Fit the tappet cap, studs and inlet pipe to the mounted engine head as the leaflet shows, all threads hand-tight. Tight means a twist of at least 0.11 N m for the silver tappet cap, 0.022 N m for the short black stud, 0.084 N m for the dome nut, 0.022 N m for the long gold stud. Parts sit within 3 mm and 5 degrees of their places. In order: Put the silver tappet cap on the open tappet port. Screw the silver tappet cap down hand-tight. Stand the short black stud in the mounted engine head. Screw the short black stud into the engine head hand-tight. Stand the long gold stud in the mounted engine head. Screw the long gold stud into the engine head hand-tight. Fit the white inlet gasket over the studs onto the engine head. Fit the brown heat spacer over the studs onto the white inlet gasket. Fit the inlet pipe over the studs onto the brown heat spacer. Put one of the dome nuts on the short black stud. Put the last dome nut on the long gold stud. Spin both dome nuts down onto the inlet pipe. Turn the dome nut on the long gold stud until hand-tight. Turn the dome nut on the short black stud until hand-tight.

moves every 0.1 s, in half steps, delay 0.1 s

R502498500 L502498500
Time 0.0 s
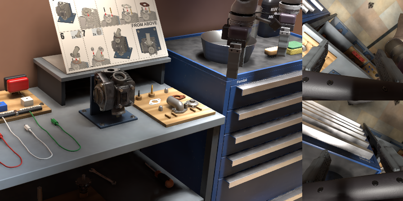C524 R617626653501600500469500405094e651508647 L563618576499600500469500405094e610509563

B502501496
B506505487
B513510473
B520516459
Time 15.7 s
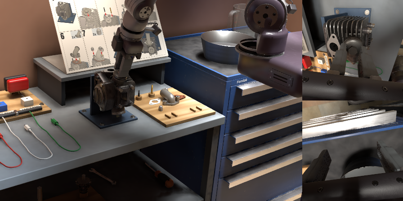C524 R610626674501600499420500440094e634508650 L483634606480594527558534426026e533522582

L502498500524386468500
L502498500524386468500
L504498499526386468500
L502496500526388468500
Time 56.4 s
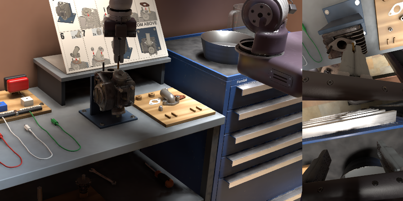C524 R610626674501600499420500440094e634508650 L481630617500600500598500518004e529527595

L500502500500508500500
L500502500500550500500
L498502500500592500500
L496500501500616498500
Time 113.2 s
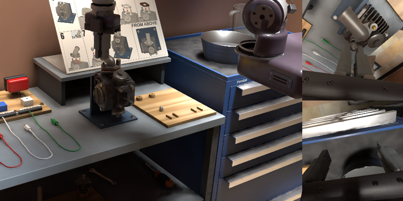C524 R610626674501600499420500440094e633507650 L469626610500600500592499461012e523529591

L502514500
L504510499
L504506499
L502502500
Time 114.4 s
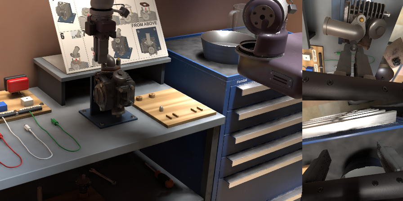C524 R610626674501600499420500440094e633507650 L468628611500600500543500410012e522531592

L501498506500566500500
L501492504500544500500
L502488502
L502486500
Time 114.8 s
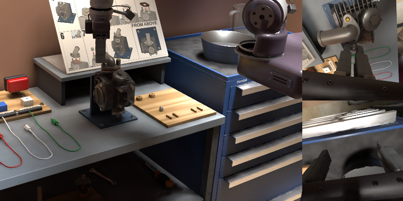C524 R610626674501600499420500440094e633507650 L468628612500600500513500401012e522531592

hold
hold
L502492500
L502496500500500500510
L502498500500500500507
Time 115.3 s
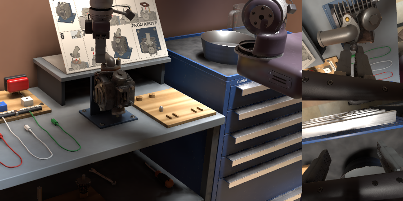C524 R610626674501600499420500440094e634507650 L468628612500600500513500401020e522531592

hold
hold
L504498499
L504482499
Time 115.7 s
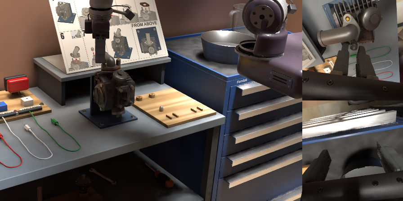C524 R610626674501600499420500440094e633507650 L468628612500600500513500401019e522531592

L506466501
L513456503500498500500
L524458507500496500500
L551474515500490500500
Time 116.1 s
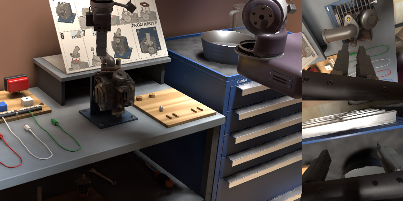C524 R610626674501600499420500440094e633507650 L470621612500600500514500401019e525527592

L577492526500484500500
L600512533500478500500
L613530538500472500503
L615548538500468500500
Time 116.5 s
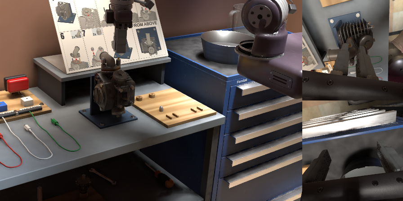C524 R610626674501600499420500440094e633507650 L488623619499600500529500404022e536520595

L611560537500466498500
L600572533502464498500
L590582529502466500500
L577594526502468500500
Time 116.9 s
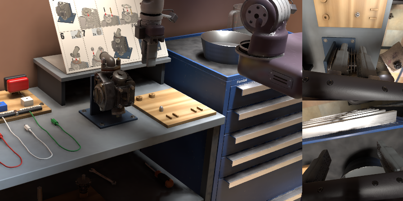C524 R610626674501600499420500440094e633507650 L509638626500600500552500414022e541524601

L566602520502470500500
L543596511502478500500
L526584505500484500500
L511560502
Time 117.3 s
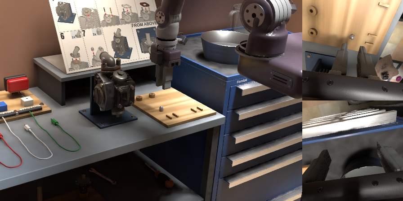C524 R610626674501600499420500440094e633507650 L518658629500600499565500424022e538536610

L504536499502496500500
L502516500
hold
L502498500
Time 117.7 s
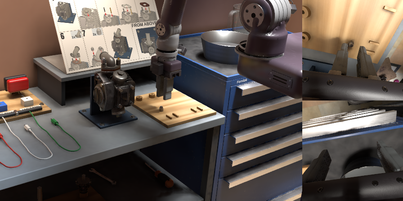C524 R610626674501600499420500440094e633507650 L519663629500600500567500426022e536540612

hold
L500500500
L498510500500504500500
L496524501500506502500
L498536498
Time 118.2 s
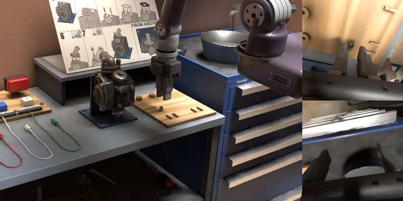C524 R610626674501600499420500440094e633507650 L518664630500600500565500424022e536542613

L500540500500502500500
L502534498
L502522500
L502510498
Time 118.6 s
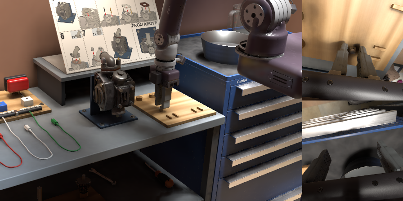C524 R610626674501600499420500440094e633507650 L518672629500600500564500423022e533549615

L502504500
hold
hold
hold
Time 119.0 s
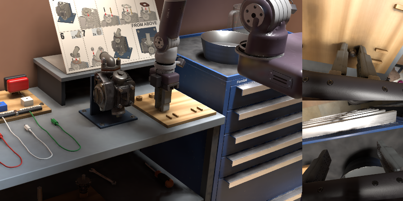C524 R610626674501600499420500440094e633507650 L518673630500600500564500423022e533549615

L502498498500500500478
hold
hold
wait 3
L502484500
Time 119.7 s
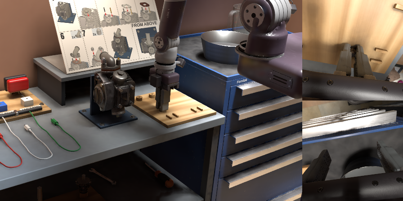C524 R610626674501600499420500440094e633507650 L518673629500600500564500423012e533549615

L502466500
L498442498500496502500
L493424495500492500500
L480404492498488500500
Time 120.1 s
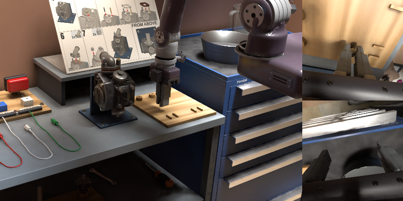C524 R610626674501600499420500440094e633507650 L517665629499600500566501425012e536540612

L469394489498486500500
L458388487498484500500
L449392483500480498500
L440398480500480498500
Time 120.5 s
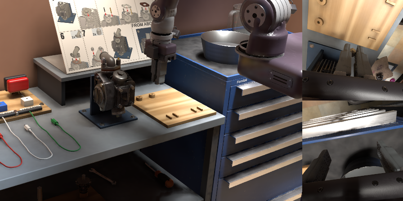C524 R610626674501600499420500440094e633507650 L510643627499600500573501432012e540525603

L432404478498480500500
L423410476498482500500
L421420475498484500500
L425440476498486500500
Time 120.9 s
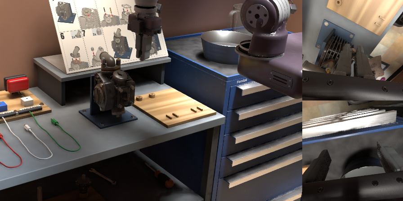C524 R610626674501600499420500440094e633507651 L495624623500600500582500442012e539519596

L432458478500488500500
L449486485
L469508490500496502500
L487520495498498502500
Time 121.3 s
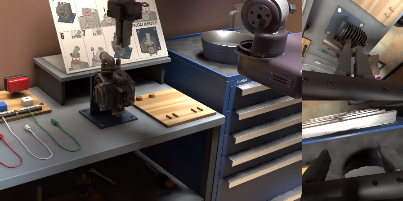C524 R610626674501600499420500440094e633507650 L483618619501600500586500448012e533521594

L499522496
hold
L504504499
hold
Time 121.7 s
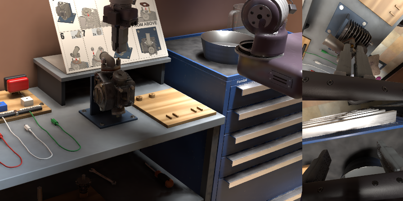C524 R610626674501600499420500440094e633507650 L482621619500600500586500449012e532522595

hold
L502506500
L502514502
L502518502502500500500
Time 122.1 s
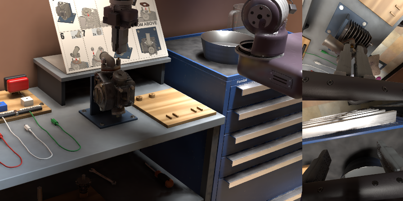C524 R610626674501600499420500440094e633507650 L482623619500600499586500449012e531523595

L502514500
L502508498
L502506500
L502502500
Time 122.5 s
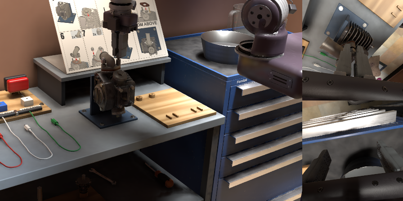C524 R610626674501600499420500440094e633507650 L482625619500600500586500449012e530524595

L502504500500504500500
L502504500500528500500
L504502499500552500500
L503502497500566500500
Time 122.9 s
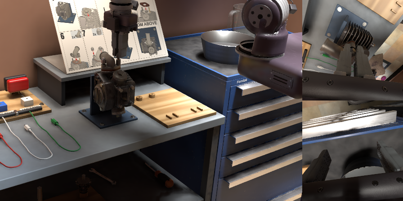C524 R610626674501600499420500440094e633507651 L482626619500600500575500434012e530524595

L503502497500568500500
L503502497500568500500
L503502497500568500500
L502502498500568500500
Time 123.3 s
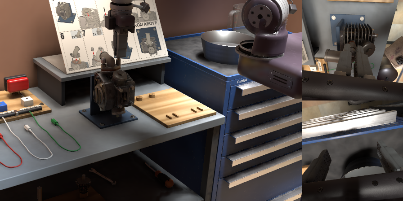C524 R610626674501600499420500440094e633507651 L482626618500600500535500406012e531524595

L502500498500568498500
L502500498500568500500
L502500498500564500500
L502494498500540500500
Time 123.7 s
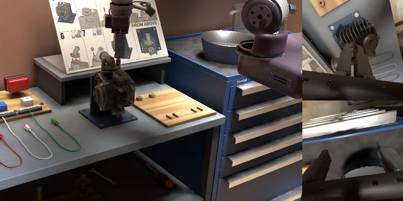C524 R610626674501600499420500440094e633507650 L482626618500600500488500401012e531524595

L502488500500516500500
hold
L502488500
hold
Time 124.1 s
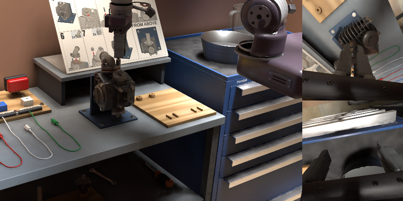C524 R610626674501600499420500440094e634507650 L482626618500600500481500402012e531524595

hold
L502494500
L502498500500500500510
L502500500500500500507
hold
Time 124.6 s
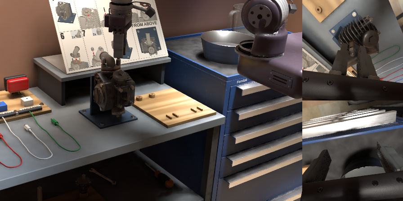C524 R610626674501600499420500440094e633507650 L482625618500600500481500402021e530524595

hold
L504498499
L504486499
L503476497500504500511
